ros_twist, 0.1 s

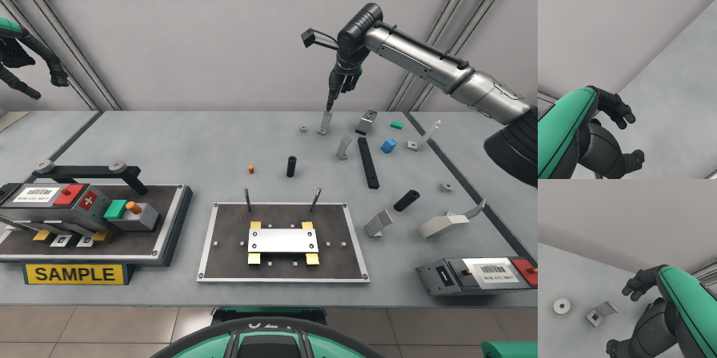R 678 -196 144, -1 1 -100, 93 -37 -1, 62, tips 15 8 124, 23 85 126, 6 85 125, -10 40 66, -22 39 60. L 494 437 274, 0 0 -100, -98 17 1, 36, tips 15 -21 124, 24 -72 125, 7 -72 126, -10 -40 66, -22 -39 59. Base. Head 0 45. Camera 135 0 436, 62 0 -79, 0 -100 0

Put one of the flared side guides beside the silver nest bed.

right_twist: {linear: {x: 0.082, y: -0.034, z: -0.039}, angular: {x: 0.00, y: 0.01, z: -0.68}}
right_gripper: {position: 0.062}
right_thumb: {thumb_x: 0.000, thumb_y: 0.000, thumb_z: 0.000}
right_index: {index_x: 0.000, index_y: 0.000, index_z: 0.000}
right_middle: {middle_x: 0.000, middle_y: 0.000, middle_z: 0.000}
right_ring: {ring_x: 0.000, ring_y: 0.000, ring_z: 0.000}
right_little: {little_x: 0.000, little_y: 0.000, little_z: 0.000}
left_twist: {linear: {x: 0.000, y: 0.000, z: 0.000}, angular: {x: 0.00, y: 0.00, z: 0.00}}
left_gripper: {position: 0.037}
left_thumb: {thumb_x: 0.000, thumb_y: 0.000, thumb_z: 0.000}
left_index: {index_x: 0.000, index_y: 0.000, index_z: 0.000}
left_middle: {middle_x: 0.000, middle_y: 0.000, middle_z: 0.000}
left_ring: {ring_x: 0.000, ring_y: 0.000, ring_z: 0.000}
left_little: {little_x: 0.000, little_y: 0.000, little_z: 0.000}
cmd_vel: {linear: {x: 0.000, y: 0.000}, angular: {z: 0.00}}
head: {pan: 0.00, tilt: 0.00}
